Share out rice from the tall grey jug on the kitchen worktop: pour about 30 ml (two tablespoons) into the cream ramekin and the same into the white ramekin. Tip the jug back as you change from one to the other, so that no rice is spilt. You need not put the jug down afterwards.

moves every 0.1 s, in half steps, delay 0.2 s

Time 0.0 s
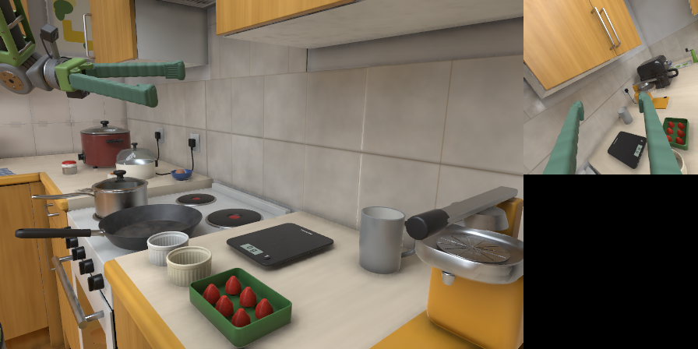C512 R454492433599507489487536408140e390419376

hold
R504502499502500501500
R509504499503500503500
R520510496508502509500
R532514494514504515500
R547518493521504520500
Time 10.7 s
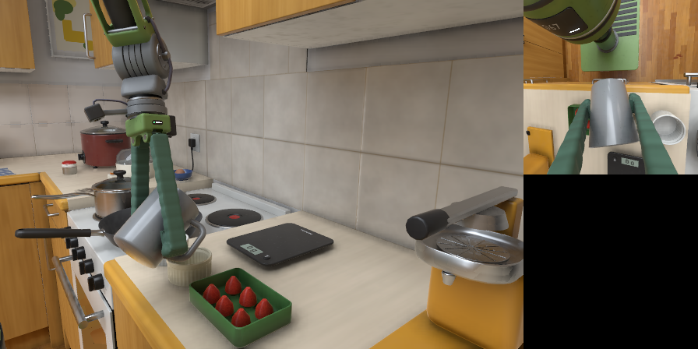C512 R452565390505596472432524569096e429407361

R466512501476514526500
R475510500477510524500
R485508501480506523500
R493504502483504520500
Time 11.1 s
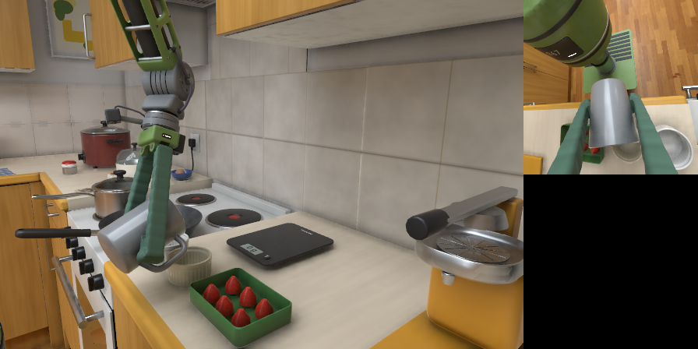C512 R445568390485588455435526571096e436418373

R498500499487502514500
R498500499490500509500
R498498499494500506500
R500498500
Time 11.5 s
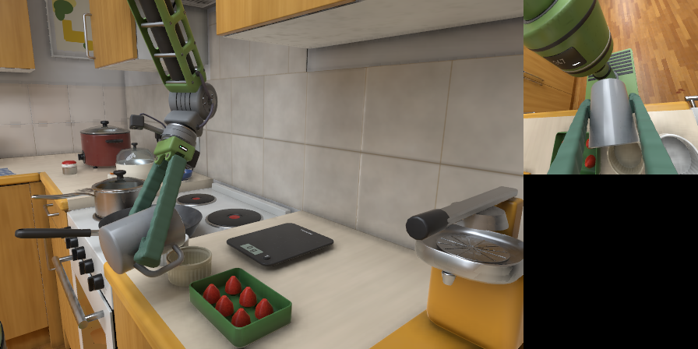C512 R444569390474580446433526569096e441428379

hold
hold
hold
hold
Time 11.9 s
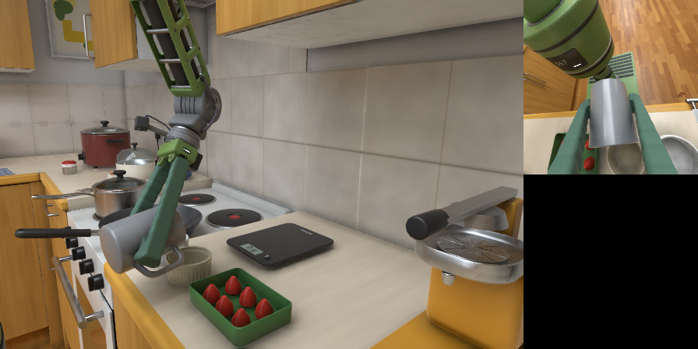C512 R444569390473579445433526569096e442429380

hold
hold
hold
hold
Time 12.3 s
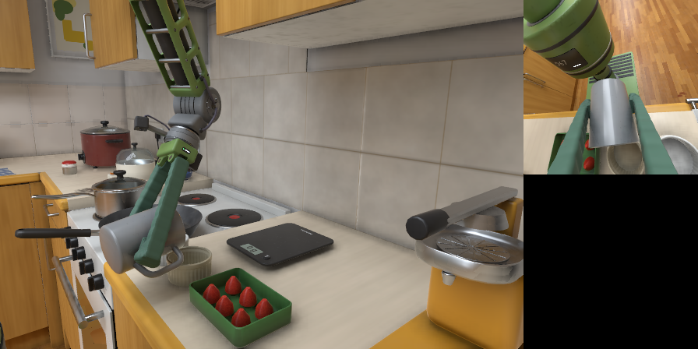C512 R444569390473579445433526569096e442429380

hold
hold
hold
hold
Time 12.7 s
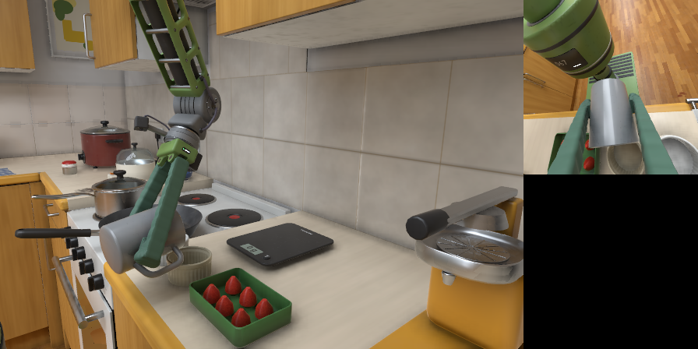C512 R444569390473579445433526569096e442429380

R504496501497500503500
R507496504494500506500
R511494506487500513500
R512490508484500516500
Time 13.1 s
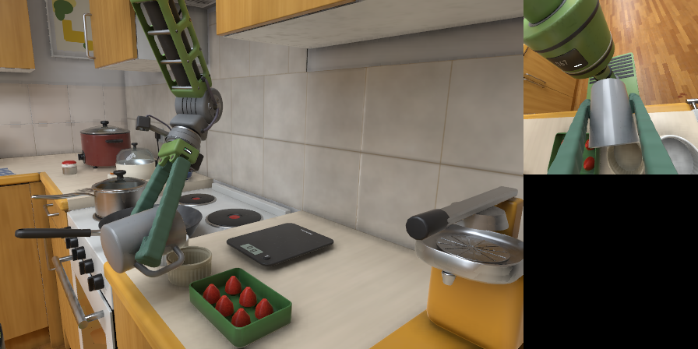C512 R445568391471576442432526568096e443431381

R512486508482500517500
R509484505482500517500
R504486501487500514500
R505490504491500508500
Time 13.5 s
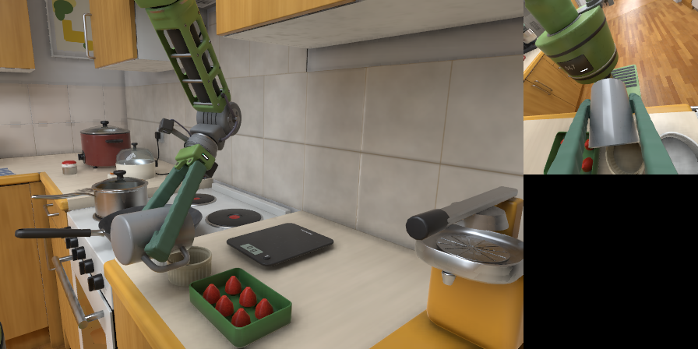C512 R447566392462564433429526565096e449443387

R522498522497500503500
R535506535
R508502507
R475494475
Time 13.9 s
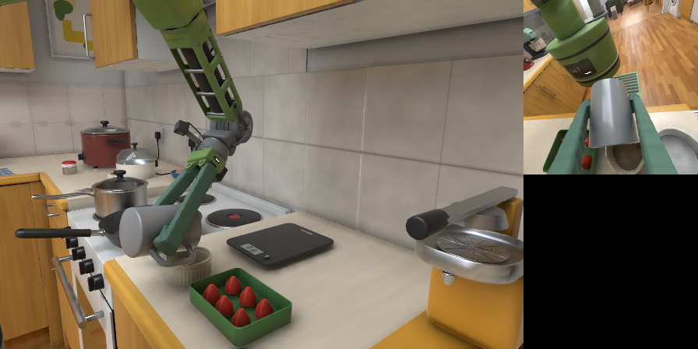C512 R451566397460560431428525564096e452452390

R490494492
R525502525
R511502510
R477494475
